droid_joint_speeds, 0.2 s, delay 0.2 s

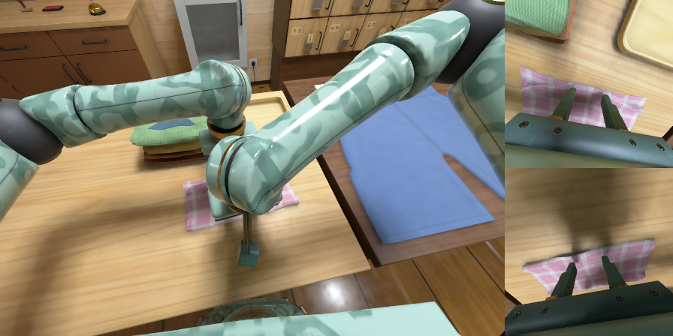R joints 118 10 -104 130 105 -92 138, 365 -1 38, 22 6 -97, -19 98 1, 47. L joints 98 17 -85 103 122 -115 -45, 472 17 36, 0 -1 -100, 19 -98 1, 47. Torso joints 189. Base. Head -5 55. Camera 208 -6 409, 57 -5 -82, -9 -100 0

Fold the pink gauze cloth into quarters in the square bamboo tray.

[-0.10, 0.00, -0.09, -0.01, -0.15, 0.02, 0.01, 0.57, -0.10, -0.01, -0.02, -0.01, -0.13, 0.04, -0.03, 0.57, 0.000, 0.000, 0.000, 0.00, 0.00, 0.00]
